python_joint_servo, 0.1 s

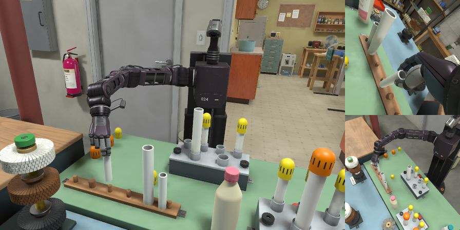R joints 102 51 -106 50 114 -55 -24, 634 -381 1050, 0 0 -100, 95 31 0, 19, tips 13 22 104, 20 54 105, 5 54 105, -8 34 53, -18 33 48. Torso joints 679. Base. Camera 1281 -122 1451, -93 -6 -37, -8 100 3
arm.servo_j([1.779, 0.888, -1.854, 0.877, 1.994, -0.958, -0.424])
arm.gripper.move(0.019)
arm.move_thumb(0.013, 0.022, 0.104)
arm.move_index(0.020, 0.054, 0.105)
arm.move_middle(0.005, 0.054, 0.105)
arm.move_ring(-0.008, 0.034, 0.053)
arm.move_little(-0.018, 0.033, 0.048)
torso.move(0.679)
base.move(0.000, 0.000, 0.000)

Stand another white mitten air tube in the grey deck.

arm.servo_j([1.927, 0.940, -1.926, 1.061, 1.959, -0.993, -0.302])
arm.gripper.move(0.004)
arm.move_thumb(0.015, 0.042, 0.098)
arm.move_index(0.018, 0.044, 0.102)
arm.move_middle(0.004, 0.043, 0.101)
arm.move_ring(-0.008, 0.034, 0.051)
arm.move_little(-0.017, 0.034, 0.046)
